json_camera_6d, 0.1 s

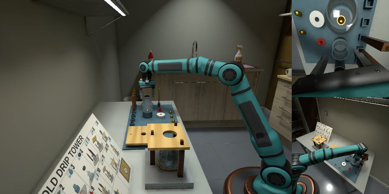R 9 -3 1321, 2 94 33, -97 10 -24, 80. Camera 562, -2 -94 -33
{"arm": {"position": [0.009, -0.003, 1.321], "rotation": [0.258, 0.311, -0.915, -0.966, 0.104, -0.237], "gripper": 0.080}}

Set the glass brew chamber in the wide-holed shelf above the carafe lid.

{"arm": {"position": [0.010, 0.020, 1.329], "rotation": [0.258, 0.310, -0.915, -0.966, 0.104, -0.237], "gripper": 0.080}}
